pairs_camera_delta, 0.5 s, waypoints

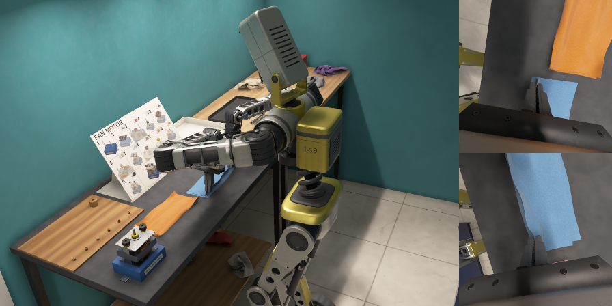R 5 49 1888, -6 96 27, -87 -18 46, 2. L -81 138 1737, -6 96 26, -87 -18 46, 2. Base. Camera 970, -7 -88 -47

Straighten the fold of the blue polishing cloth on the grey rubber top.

R: position x=+16 y=-4 z=-12 rotation rx=+0.0 ry=+0.0 rz=-0.1 grip=-2 | L: position x=+15 y=-4 z=-13 rotation rx=-0.1 ry=+0.0 rz=+0.0 grip=-2 | base forward=+0 left=+0 turn_left=+0.0
